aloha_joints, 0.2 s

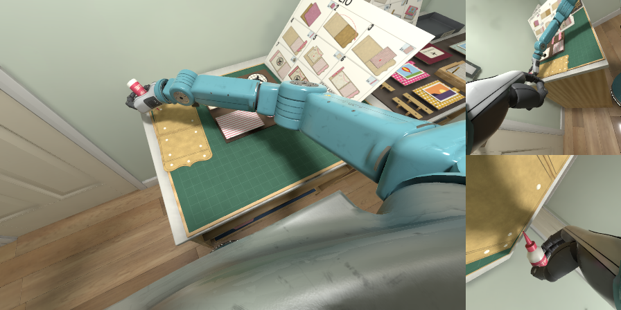R joints 73 11 -75 65 57 -18 -91, 705 54 82, 95 19 -24, -26 92 -30, 29, tips 15 23 124, 21 67 125, 4 68 125. L joints 60 98 -32 123 121 -68 -27, 380 340 245, 0 -1 -100, -58 82 0, 0, tips 32 -78 94, 29 -110 121, 5 -40 64. Torso joints 243. Base. Camera 156 -28 480, 46 -21 -86, -41 -91 0
[1.044, 1.709, -0.561, 2.140, 2.107, -1.192, -0.479, 0.00, 0.032, -0.078, 0.094, 0.029, -0.110, 0.121, 0.005, -0.040, 0.064, 1.270, 0.199, -1.312, 1.135, 0.996, -0.314, -1.585, 0.30, 0.015, 0.023, 0.124, 0.021, 0.067, 0.125, 0.004, 0.068, 0.125, 0.243, 0.000, 0.000, 0.000]

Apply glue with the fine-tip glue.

[1.044, 1.708, -0.560, 2.140, 2.106, -1.193, -0.478, 0.00, 0.032, -0.078, 0.094, 0.029, -0.110, 0.121, 0.005, -0.040, 0.064, 1.190, 0.253, -1.164, 1.306, 0.890, -0.482, -1.328, 0.15, 0.016, 0.032, 0.123, 0.021, 0.062, 0.124, 0.004, 0.065, 0.124, 0.243, 0.000, 0.000, 0.000]
